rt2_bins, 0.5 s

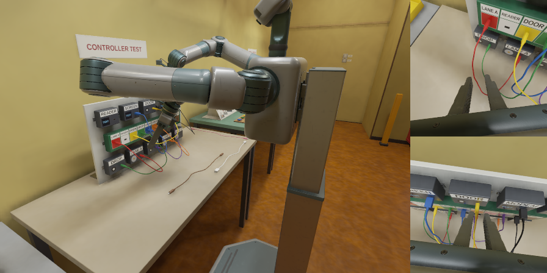R 652 -31 334, 50 -1 -87, -2 -100 0, 23. L 527 188 195, 41 27 -87, 55 -83 0, 29. Base. Camera -108 846 564, 45 -82 -35, -88 -48 1

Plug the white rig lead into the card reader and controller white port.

0 69 58 119 128 128 65 208 93 101 104 129 128 165 196 128 128 128
